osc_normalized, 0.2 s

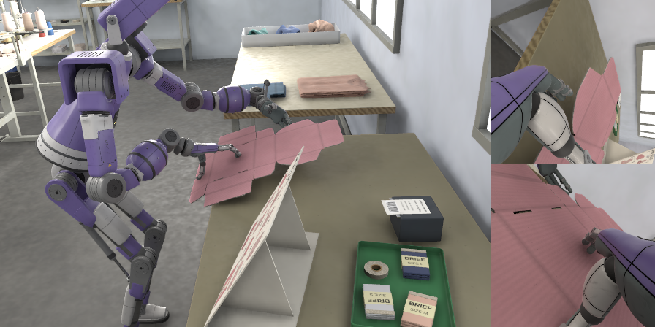R 396 6 792, 43 1 -90, 84 38 40, 96, tips 14 -36 106, 21 130 107, 5 123 111, -13 131 104. L 608 234 902, -2 -99 14, -82 10 57, 96, tips 15 12 123, 21 -104 125, 4 -106 126, -13 -107 122. Base. Camera 627 -1618 1579, -8 90 -43, 100 6 -5

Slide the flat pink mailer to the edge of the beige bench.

[-0.002, 0.004, 0.002, 0.004, -0.010, 0.002, -1.00, 0.000, 0.000, 0.000, 0.000, 0.000, 0.000, 0.000, 0.010, -0.009, 0.000, 0.000, 0.000, 0.000, 0.000, 0.000, 0.000, 0.000, 0.000, -1.00, 0.000, 0.000, 0.000, 0.000, 0.000, 0.000, 0.000, 0.000, 0.000, 0.000, 0.000, 0.000, 0.000, 0.000, 0.000]
